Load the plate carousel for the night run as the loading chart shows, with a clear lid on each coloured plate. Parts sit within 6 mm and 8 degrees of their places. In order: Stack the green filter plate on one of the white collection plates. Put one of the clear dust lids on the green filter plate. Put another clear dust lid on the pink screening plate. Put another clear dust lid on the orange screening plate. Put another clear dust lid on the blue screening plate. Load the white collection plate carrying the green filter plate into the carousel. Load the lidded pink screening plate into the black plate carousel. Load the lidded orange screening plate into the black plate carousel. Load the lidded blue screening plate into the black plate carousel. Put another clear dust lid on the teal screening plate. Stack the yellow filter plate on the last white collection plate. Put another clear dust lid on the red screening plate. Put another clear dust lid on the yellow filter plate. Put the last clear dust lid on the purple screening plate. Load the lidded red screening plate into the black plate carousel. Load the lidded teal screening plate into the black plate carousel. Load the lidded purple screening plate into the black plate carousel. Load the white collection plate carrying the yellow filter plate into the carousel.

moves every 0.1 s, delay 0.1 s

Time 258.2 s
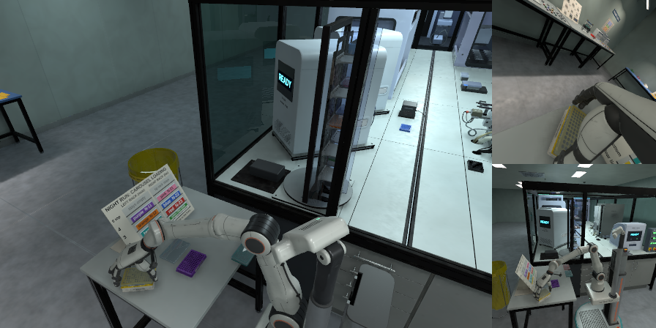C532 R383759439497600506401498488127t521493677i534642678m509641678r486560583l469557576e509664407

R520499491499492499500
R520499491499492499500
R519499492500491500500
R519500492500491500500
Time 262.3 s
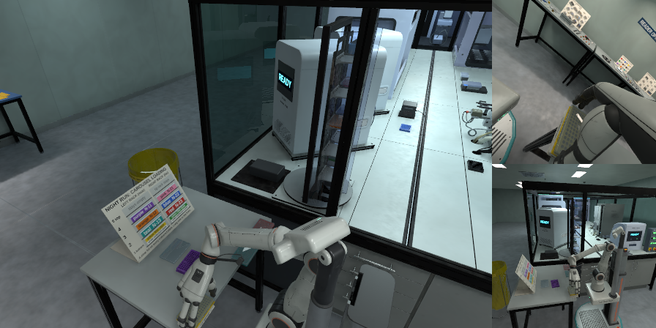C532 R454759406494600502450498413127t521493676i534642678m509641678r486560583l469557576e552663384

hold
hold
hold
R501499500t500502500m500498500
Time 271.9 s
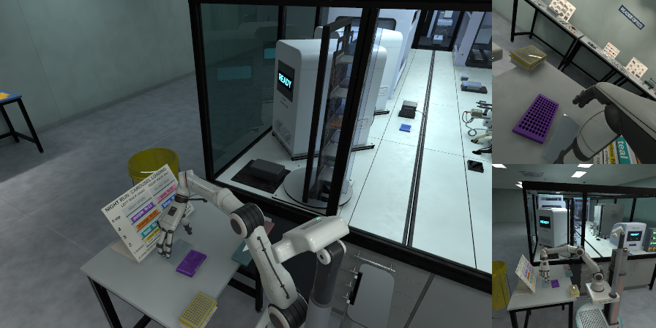C532 R415755485500600498446499416136t521486676i534646678m509647678r486557593l470555584e495681440

R495517506
R498512502501501501500
R500508501
hold
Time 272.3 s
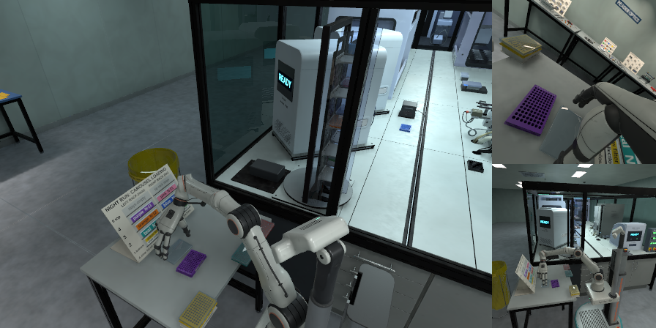C532 R412762488500600498444499417136t521486676i534646677m509647678r486557593l470555584e493683442

R501500500
hold
hold
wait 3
R500506498500499500500
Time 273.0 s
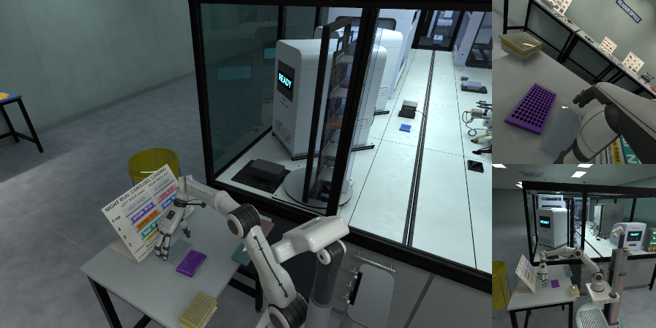C532 R412763488499600499444499417136t521486676i534646677m509647678r486557593l470555584e493683442

R500513497
R500515498500499500500
R500512499
R500509499
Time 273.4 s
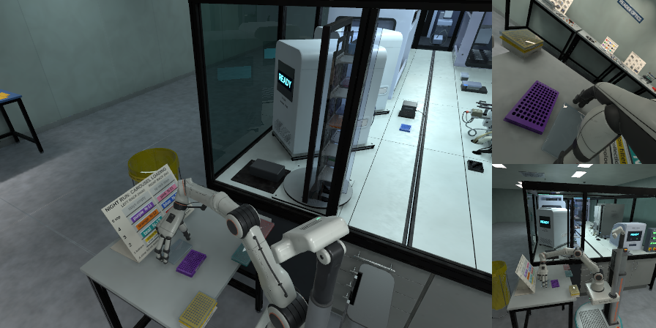C532 R412768487499600499445499416136t521486676i534646677m509647678r486557593l470555584e492684443

R501506499
R501503500
hold
hold
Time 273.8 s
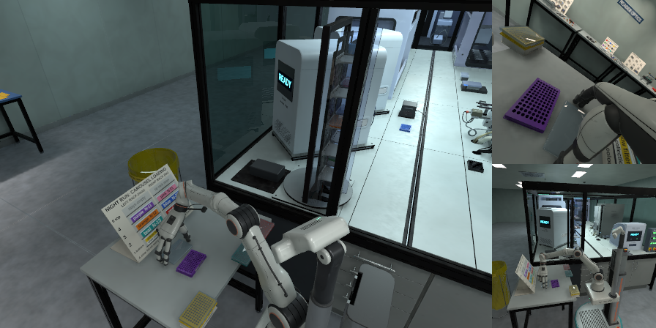C532 R412769487499600498445498417136t522486676i534646677m509647678r486557593l470555584e492684443

Rm499500500
R501501500t500506501i500495501m499497500
Rt500509501i500493501m499492500
Ri500494500m500489500
Rt500507501i500496500m500494501
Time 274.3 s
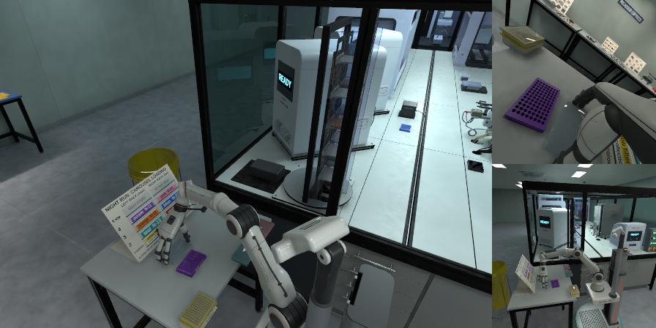C532 R411769487499600499445498416129t522491676i534640678m509642677r486557593l470555584e492684443

Rt500503501i500501500m500499501
Rt500507502i500498501m500498501r500501499l500500499
Rr500500496l500500496
Rr500500496l501500496
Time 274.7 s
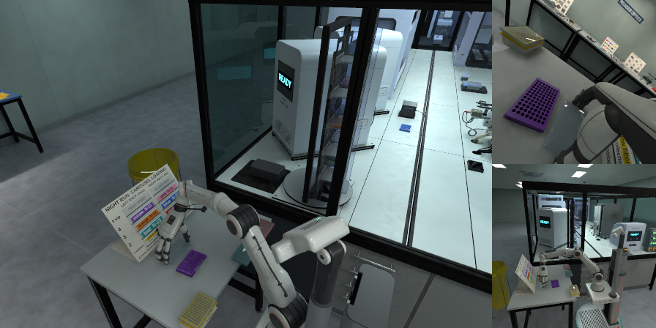C532 R412769487499600499445498417127t522492677i534640678m509641678r486557592l470556583e492684443

Rr500500496l501501496
Rr500500496l501501496
hold
Rr500501497l500501497
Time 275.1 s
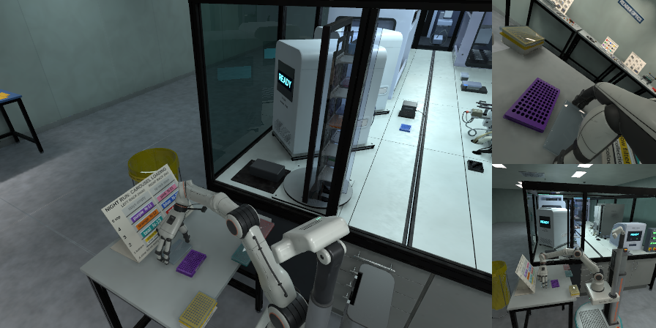C532 R412769487499600499445498417127t522492677i534640678m509641678r486557586l470557578e492684443

hold
hold
R501501499i499497500r499502499
hold
R501500499
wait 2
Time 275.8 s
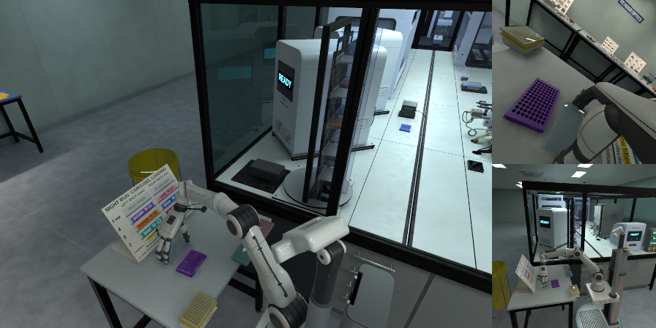C532 R412769487499600499445498417127t521492677i533640678m509641678r486559584l469557576e492684443

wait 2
R501499499
R501498499
R501496500
R501495500
R501494499
R501495499
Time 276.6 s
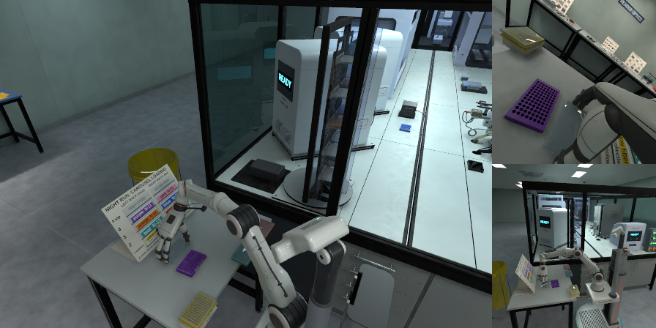C532 R412768487499600499445499416126t521493677i533640678m509641678r486559584l469557576e493684442

R500496500
hold
R501499499i501496501
hold
